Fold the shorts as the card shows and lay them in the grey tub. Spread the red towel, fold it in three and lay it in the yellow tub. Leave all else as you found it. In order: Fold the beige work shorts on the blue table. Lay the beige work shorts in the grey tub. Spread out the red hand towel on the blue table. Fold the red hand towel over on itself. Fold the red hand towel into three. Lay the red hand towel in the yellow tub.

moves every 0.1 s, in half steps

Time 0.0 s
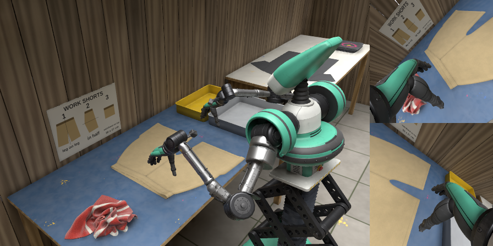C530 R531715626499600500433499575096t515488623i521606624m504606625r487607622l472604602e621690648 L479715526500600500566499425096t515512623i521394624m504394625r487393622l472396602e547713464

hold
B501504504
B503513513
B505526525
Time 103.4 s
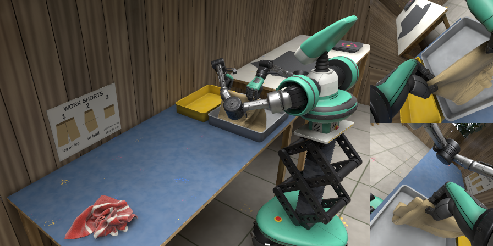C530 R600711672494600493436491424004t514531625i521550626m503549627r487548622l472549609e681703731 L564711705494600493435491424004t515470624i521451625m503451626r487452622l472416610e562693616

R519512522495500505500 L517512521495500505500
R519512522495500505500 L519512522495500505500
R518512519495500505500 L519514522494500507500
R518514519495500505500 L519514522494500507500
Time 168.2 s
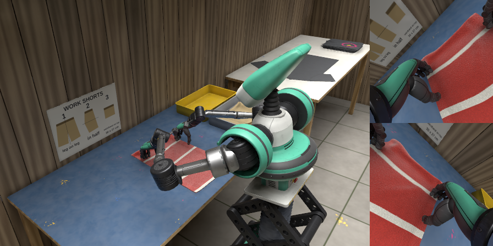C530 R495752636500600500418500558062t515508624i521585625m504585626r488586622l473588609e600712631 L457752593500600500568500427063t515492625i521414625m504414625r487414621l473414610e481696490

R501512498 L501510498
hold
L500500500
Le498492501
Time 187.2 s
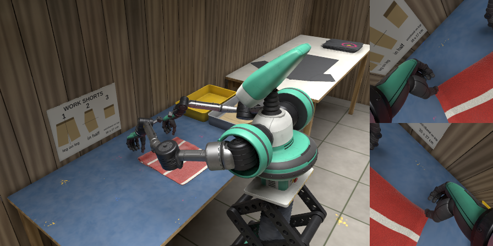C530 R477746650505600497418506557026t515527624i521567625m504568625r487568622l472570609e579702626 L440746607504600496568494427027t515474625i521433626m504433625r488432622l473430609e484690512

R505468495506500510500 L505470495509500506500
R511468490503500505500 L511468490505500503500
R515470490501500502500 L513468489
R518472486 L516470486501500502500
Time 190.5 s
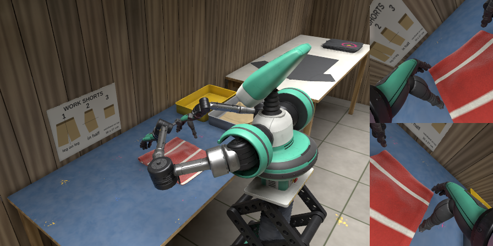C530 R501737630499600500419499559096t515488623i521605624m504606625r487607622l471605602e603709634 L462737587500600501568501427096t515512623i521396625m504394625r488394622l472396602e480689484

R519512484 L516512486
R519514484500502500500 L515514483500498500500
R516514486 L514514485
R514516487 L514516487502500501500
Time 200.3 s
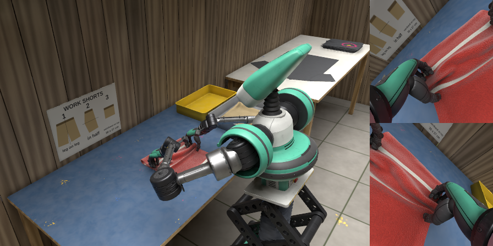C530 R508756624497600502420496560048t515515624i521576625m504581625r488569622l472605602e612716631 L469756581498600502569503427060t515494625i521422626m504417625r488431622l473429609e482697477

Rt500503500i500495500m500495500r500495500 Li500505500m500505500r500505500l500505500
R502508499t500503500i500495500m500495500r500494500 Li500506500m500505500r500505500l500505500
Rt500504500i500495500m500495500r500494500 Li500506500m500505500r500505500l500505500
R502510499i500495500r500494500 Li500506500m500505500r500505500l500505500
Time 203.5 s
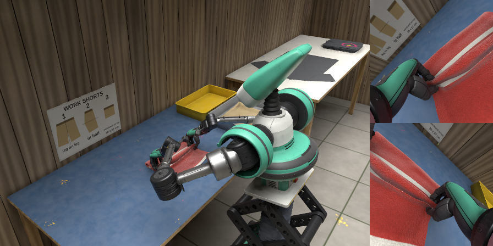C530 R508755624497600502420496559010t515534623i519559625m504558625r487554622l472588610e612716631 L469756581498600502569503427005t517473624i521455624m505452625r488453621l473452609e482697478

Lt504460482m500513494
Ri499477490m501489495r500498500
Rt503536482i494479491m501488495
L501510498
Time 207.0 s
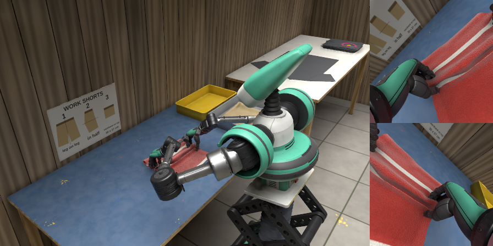C530 R509755624497600502420496559058t515512627i520584629m504587628r485586626l472596606e612716631 L469755581498600502569503427052t516488627i522421629m504421629r485414627l468412610e482696477

Rt501463491i502534490m500529494r502526494l501504498 Li498461489m501467495r504472492l504487494
Rt501476491i502523491m500520495r503520493l500506497 Lt500515495i498474489m501474492r503490496l502493496
Rt500485493i501516492m500514496l500506497 Lt500508497i500496498m501481493r500501500l501496497
Rt499501500i500498501m499506498r503505497 Lt500505498i501508504r499505502l500497498
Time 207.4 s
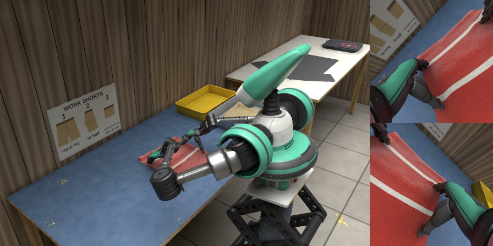C530 R508756624498600502420497560096t516475618i522617619m505617622r488615618l472603603e612716631 L469757581498600502569502428096t515517621i520382618m505384621r488389620l472398603e482697477

Rt499511505i499490505m499501500r500495502 Lt500502499i501512506m500496499l500498499
Rt499513506i499490505m499497502r499492504 Lt500499500m499506503
R500504500i499492503m500495502r498492504 L501504498t500498501i500506503m499513506r500502501
Rt500506502i500494502m500493502r499495502 L501506498t500497501i500505502m499513505
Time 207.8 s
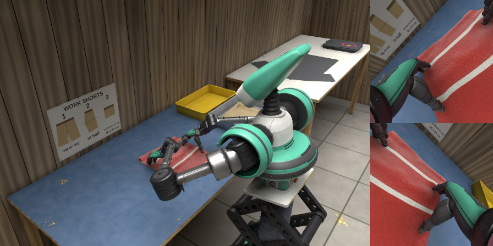C530 R508756624498600502420497560096t515485622i521607623m504616623r488609621l472604602e612716631 L469757581499600502569502427096t515518621i521392623m504384622r488393622l472396602e482697477

Rm500492502 Lt500496502i500505502m499511504
Rt501505502i500498501m500492503 Lt500495501m500510502
R500508500m500493502 Lt500495502i501503501m500510502
Ri500501500m500493502 Lt500494502
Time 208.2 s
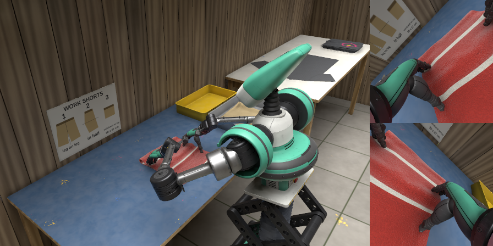C530 R508756624497600502420497560096t515487623i521604625m504610625r487607622l472604602e612716631 L469757581498600502569503427096t515515622i521395625m504391625r488394622l472396602e482697477

Lm500508502r500499499
Ri500502499m500493501 Lt500496501i501500500
Rm500493501 Lt500496501m500507501
hold
R502506501i501504499m500493502 L500508500i500499500
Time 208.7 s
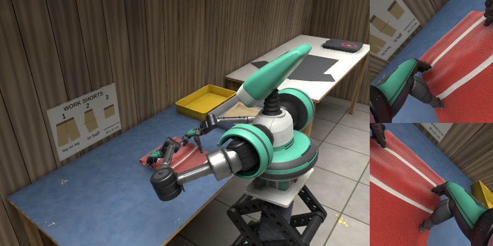C530 R508756624497600502420496559096t515488623i521603625m504607625r487607622l472604602e612716631 L469757581498600502569503427096t515512623i521396625m504394625r488393621l472396602e482697477

Lt500497501i500498499
Ri501505498 Lt500496501m499505501
R501508498 L501506498t501496501
Li500496499
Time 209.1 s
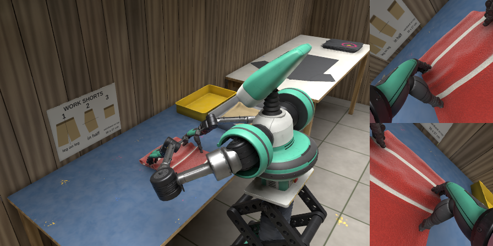C530 R508756624497600502420496560096t515488623i521604625m504606626r487607622l472604602e612716631 L469756581498600502569503427096t515510623i521397625m504395625r488393621l472396602e482697477

Lt501497501m500504501
Ri500505498 Li501495498
Lm500503501
Rt500501500 Lt501498500
R500506500m501495500 Li501495498
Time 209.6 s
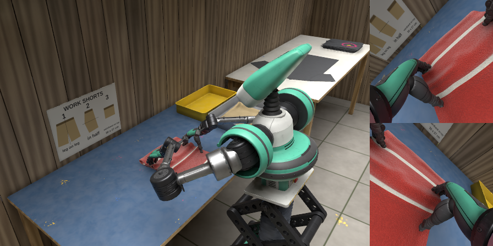C530 R508756624497600502420496560096t515488623i521606624m504606626r487607622l472604602e612716631 L469756581498600502569503427096t515509623i521396625m504395626r488393621l472396602e482697477

Ri500504498 Lm500503501
Lm500502501
Li500495498
R502508499m500497501
Ri499504498 L500506500m499502500
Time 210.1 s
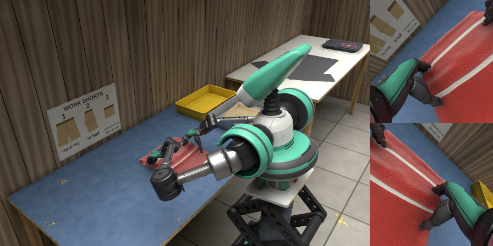C530 R508756624497600502420496560096t515489623i521606624m504605625r487607622l472604602e612716631 L469756581498600502569503427096t516509623i521394624m504395626r488393621l472396602e482697477

hold
R500506500t500501500m500497501 Lm500501500
hold
Rt500502500i500504498m500498501 Lm500501500
R500508500 Li500498499
Ri501504498
Rt500502500i501504498
Rt500502500m500499501
Ri501505497 L500508500i500498499m500501501
hold
R502506501i501506497 L500506500m500500501
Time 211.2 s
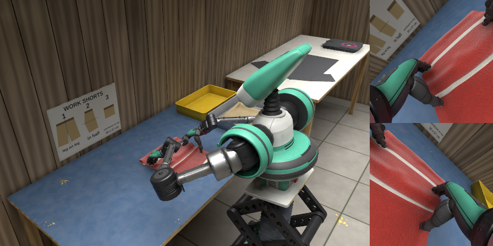C530 R508756624497600502420496560096t515491623i521606624m504605626r487607622l472604602e612716631 L469756581498600502569503427096t515508623i521395624m504394625r488393621l472396602e482697477

Rm500500501
R500508500t501501501i500501500
Ri500499500
hold
Rm501500500
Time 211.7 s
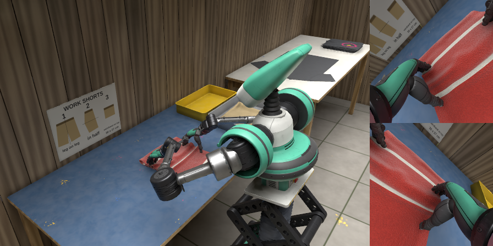C530 R508756624497600502420496560096t515492623i521606624m504606626r487607622l472604602e612716631 L469756581498600502569503427096t515508623i521395624m504394626r488393621l472396602e482697477

R500506500 Lm501500500
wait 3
Rm500500499
Lm500499500
hold
R500506500
Ri500499501m500500501
hold
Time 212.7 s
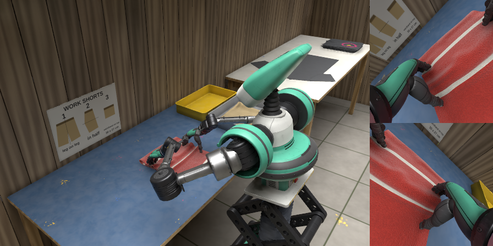C530 R508756624497600502420497560096t516492624i521606624m504606625r487607622l472604602e612716631 L469756581498600502569503427096t515508623i521395624m504394625r488393621l472396602e482697477

Li500496498
hold
Ri499500500 Li500496498
Li500495498
Rm500501501
Li500495498
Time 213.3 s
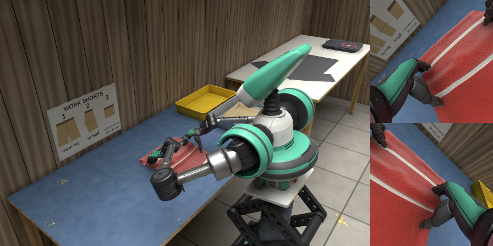C530 R508756624497600502420497560096t516492624i521606624m504606625r487607622l472604602e612716631 L469756581498600502569503427096t515508623i521393624m504393625r488393621l472396602e482697477

Li500496498
hold
hold
hold
Ri501500500 Li501497498
Rm500500499
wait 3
Ri500501500
Lt501500500
Rm499500501 Li500496498
Lm501500500
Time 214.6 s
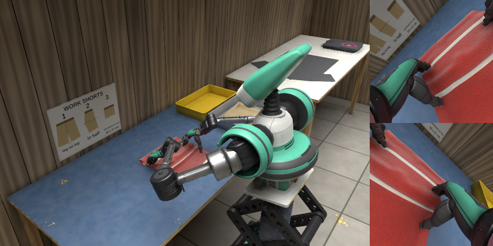C530 R508756624497600502420497560096t516492624i521606624m504607625r487607622l472604602e612716631 L469756581498600502569503427096t516508623i521393624m504393625r488393621l472396602e482697477

Rt500500499
hold
hold
R499502502499500498500 L500502500m500501500
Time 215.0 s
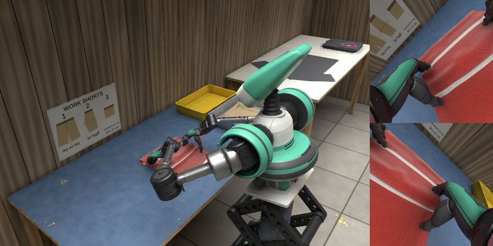C530 R508756624497600502420497559096t515492623i521606624m504607625r487607622l472604602e612716631 L469756581498600502569502428096t516508623i521393624m504393625r488393621l472396602e482697477

R497496503499498498500 L500494500499498498500
R497488505499498498500t500499501m500499501 L499486498499496498500i500495497
R497480505497498497500t500497500 L499480498t500502500i500498499
R497476503497498497500t500496500 L501478498498496499500t499503500i500500501
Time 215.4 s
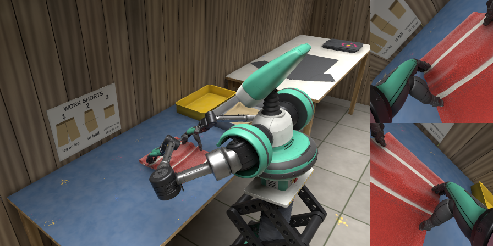C530 R508753625499600500419499558096t515490623i521606624m504606626r487607622l472604602e612716632 L469753581499600501570501429096t516509623i521393624m504394625r488393621l472396602e482696477

R498480501499498498500m501500499 L501478498498496499500t499503500i500501501
R498488501 L500484500m500499500
L500494500
R500498500 Lt500501500
hold
